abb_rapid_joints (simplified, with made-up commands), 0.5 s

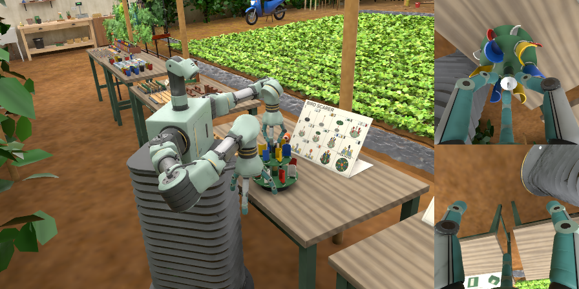R joints 101 62 -76 126 -121 134 107, 368 -291 277, 1 0 -100, -1 100 0, 142, tips 0 -82 147, 71 41 147, -71 41 147. L joints 92 55 -73 134 -122 127 67, 349 237 228, 0 0 -100, 85 52 0, 35, tips 0 26 146, 22 -13 147, -22 -13 146. Torso joints 320. Base. Camera 630 -1276 942, -31 85 -42, 95 30 -9
T_ROB_R: MoveAbsJ [101.4,61.6,-76.3,125.9,-121.2,133.6,107.5], v10, fine, tool0;
T_ROB_R: g_MoveTo 142.1;
T_ROB_R: Set_thumb [0.0,-81.8,146.7];
T_ROB_R: Set_index [70.7,40.8,146.7];
T_ROB_R: Set_middle [-70.7,40.8,146.7];
T_ROB_L: MoveAbsJ [91.8,55.2,-73.5,134.2,-121.9,127.4,66.9], v10, fine, tool0;
T_ROB_L: g_MoveTo 34.7;
T_ROB_L: Set_thumb [0.0,25.7,146.4];
T_ROB_L: Set_index [21.6,-12.8,146.7];
T_ROB_L: Set_middle [-21.9,-12.6,146.4];
Set_torso [320.4];
Set_base [0.0,0.0,0.0];

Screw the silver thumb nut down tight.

T_ROB_L: MoveAbsJ [84.0,52.9,-63.5,133.5,-130.3,138.5,129.4], v80, fine, tool0;
T_ROB_L: g_MoveTo 34.1;
T_ROB_L: Set_thumb [0.0,24.5,146.0];
T_ROB_L: Set_index [21.3,-12.8,146.6];
T_ROB_L: Set_middle [-21.4,-12.1,146.8];
